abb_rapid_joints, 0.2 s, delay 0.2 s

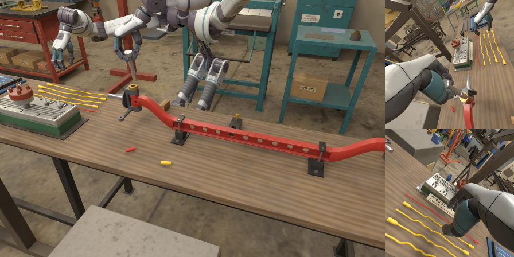R joints 100 48 -47 100 62 -83 17, 826 -255 1022, 3 -6 -100, 93 37 0, 55, tips 21 21 153, 30 96 155, 6 96 154. L joints -5 134 41 93 134 -47 -18, 793 256 1170, 2 0 -100, -74 68 -1, 9, tips 22 -41 151, 31 -72 154, 5 -69 153. Torso joints 357. Base. Camera 1494 1160 1578, -64 -51 -58, -62 78 -1
T_ROB_R: MoveAbsJ [99.5,48.2,-47.1,100.1,62.2,-83.0,17.5], vmax, fine, tool0;
T_ROB_R: g_MoveTo 54.5;
T_ROB_R: Set_thumb [21.1,20.7,153.1];
T_ROB_R: Set_index [29.9,95.6,154.7];
T_ROB_R: Set_middle [6.1,95.7,154.2];
T_ROB_L: MoveAbsJ [-4.8,134.0,40.6,92.8,133.7,-47.0,-17.9], vmax, fine, tool0;
T_ROB_L: g_MoveTo 9.1;
T_ROB_L: Set_thumb [22.1,-41.4,151.4];
T_ROB_L: Set_index [30.6,-72.3,153.5];
T_ROB_L: Set_middle [5.2,-69.4,153.1];
Set_torso [357.5];
Set_base [0.0,0.0,0.0];

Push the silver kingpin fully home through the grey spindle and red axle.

T_ROB_R: MoveAbsJ [99.5,48.3,-47.0,100.2,62.3,-83.0,17.5], vmax, fine, tool0;
T_ROB_R: Set_thumb [21.2,20.5,153.1];
T_ROB_R: Set_index [29.8,95.3,154.7];
T_ROB_R: Set_middle [6.2,95.7,154.2];
T_ROB_L: MoveAbsJ [-3.6,133.2,39.3,95.7,130.4,-42.5,-16.7], vmax, fine, tool0;
T_ROB_L: g_MoveTo 0.5;
T_ROB_L: Set_thumb [24.1,-68.3,141.3];
T_ROB_L: Set_index [28.8,-51.7,144.8];
T_ROB_L: Set_middle [6.3,-59.8,148.4];
